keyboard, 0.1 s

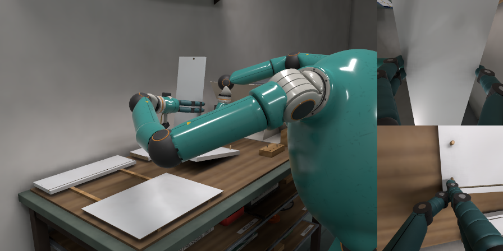R 131 407 1469, -12 99 -11, -65 -16 -74, 0, tips 0 18 141, 12 19 157, -12 20 157. L -10 226 1245, 63 17 76, -77 0 64, 110, tips 0 66 146, 12 -62 147, -12 -62 147. Base. Camera 480, -1 24 97, 100 3 0

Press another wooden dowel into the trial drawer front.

R> a1 f2 s1 thumb 0 0 1 index 0 -1 0 L> x15
